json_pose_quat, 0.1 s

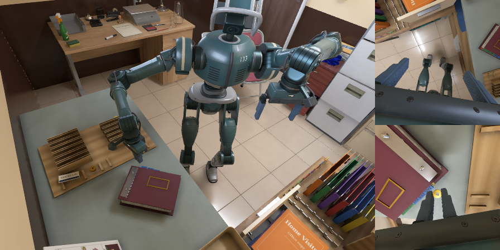R 454 -401 99, 8 11 -99, -72 -68 -13, 16. L 492 86 420, 0 0 -100, 0 -100 0, 110. Base. Camera 986 -265 889, -68 8 -73, 4 100 8
{"right": {"position": [0.454, -0.401, 0.099], "rotation": [0.064, -0.917, 0.393, -0.015], "gripper": 0.016}, "left": {"position": [0.492, 0.086, 0.420], "rotation": [0.000, -1.000, 0.000, 0.000], "gripper": 0.110}, "base": [0.000, 0.000, 0.000]}

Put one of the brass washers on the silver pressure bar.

{"right": {"position": [0.488, -0.413, 0.111], "rotation": [0.039, -0.916, 0.398, -0.013], "gripper": 0.012}}
